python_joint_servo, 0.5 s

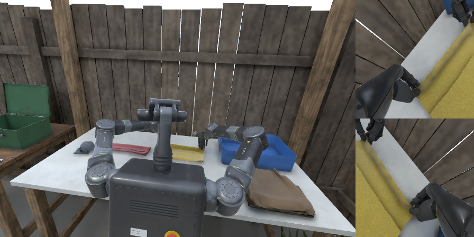R joints 124 31 -122 80 -90 37 -149, 689 -150 37, 6 0 -100, 93 37 6, 1, tips 14 36 125, 21 52 126, 1 52 127, -13 47 122, -28 49 109. L joints 115 30 -107 76 82 -46 30, 699 127 41, 6 0 -100, -92 38 -6, 0, tips 15 -37 125, 23 -52 126, 5 -53 127, -12 -47 122, -27 -49 109. Torso joints 145. Base. Camera -367 -99 641, 93 11 -35, 13 -99 4
right.servo_j([2.162, 0.546, -2.128, 1.393, -1.564, 0.649, -2.596])
right.gripper.move(0.001)
right.move_thumb(0.014, 0.036, 0.125)
right.move_index(0.021, 0.052, 0.126)
right.move_middle(0.001, 0.052, 0.127)
right.move_ring(-0.013, 0.047, 0.122)
right.move_little(-0.028, 0.049, 0.109)
left.servo_j([2.010, 0.528, -1.866, 1.327, 1.437, -0.806, 0.527])
left.gripper.move(0.000)
left.move_thumb(0.015, -0.037, 0.125)
left.move_index(0.023, -0.052, 0.126)
left.move_middle(0.005, -0.053, 0.127)
left.move_ring(-0.012, -0.047, 0.122)
left.move_little(-0.027, -0.049, 0.109)
torso.move(0.145)
base.move(0.000, 0.000, 0.000)

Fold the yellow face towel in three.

right.servo_j([2.256, 0.617, -2.178, 1.604, -1.835, 0.613, -2.319])
right.gripper.move(0.000)
right.move_thumb(0.020, 0.074, 0.105)
right.move_index(0.019, 0.028, 0.114)
right.move_middle(0.006, 0.038, 0.119)
right.move_ring(-0.013, 0.048, 0.122)
left.servo_j([2.075, 0.633, -1.882, 1.575, 1.213, -0.796, 0.762])
left.move_thumb(0.019, -0.067, 0.111)
left.move_index(0.019, -0.032, 0.117)
left.move_middle(0.005, -0.041, 0.121)
left.move_little(-0.028, -0.050, 0.109)
